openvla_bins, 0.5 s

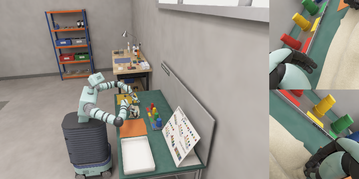R 5 293 1905, 7 89 45, 99 0 -17, 0, tips 12 35 104, 18 46 105, 3 46 105. L 14 175 2081, 6 89 45, -88 -17 45, 55, tips 13 -5 105, 18 -73 105, 3 -73 105. Base. Camera 1131, -4 -89 -45

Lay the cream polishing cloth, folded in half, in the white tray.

128 128 128 128 128 128 1 128 128 128 128 128 128 128 128 128 123 129 129 125 72 100 174 128 128 128 128 128 128 128 128 128 128 128 128
